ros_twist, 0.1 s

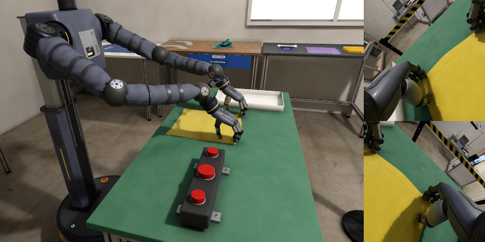R 724 -127 15, 1 0 -100, 100 3 1, 42, tips 14 22 124, 21 78 125, 4 81 125, -12 79 122, -27 81 109. L 753 91 15, 2 0 -100, -97 26 -2, 45, tips 13 -18 124, 21 -77 126, 4 -80 126, -12 -80 122, -27 -79 109. Base. Camera 717 -1027 542, -17 87 -46, 98 18 -3

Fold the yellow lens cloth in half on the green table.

right_twist: {linear: {x: 0.000, y: 0.000, z: 0.000}, angular: {x: 0.00, y: 0.00, z: 0.00}}
right_gripper: {position: 0.000}
right_thumb: {thumb_x: 0.001, thumb_y: 0.015, thumb_z: -0.010}
right_index: {index_x: -0.005, index_y: -0.021, index_z: -0.009}
right_middle: {middle_x: 0.000, middle_y: -0.023, middle_z: -0.004}
right_ring: {ring_x: 0.000, ring_y: -0.015, ring_z: 0.000}
right_little: {little_x: 0.000, little_y: -0.019, little_z: 0.000}
left_twist: {linear: {x: 0.000, y: 0.000, z: 0.000}, angular: {x: 0.00, y: 0.00, z: 0.00}}
left_gripper: {position: 0.042}
left_thumb: {thumb_x: 0.007, thumb_y: -0.052, thumb_z: -0.011}
left_index: {index_x: -0.005, index_y: 0.036, index_z: -0.009}
left_middle: {middle_x: 0.000, middle_y: 0.010, middle_z: -0.009}
left_ring: {ring_x: 0.000, ring_y: 0.021, ring_z: 0.000}
left_little: {little_x: 0.000, little_y: 0.015, little_z: 0.000}
cmd_vel: {linear: {x: 0.000, y: 0.000}, angular: {z: 0.00}}
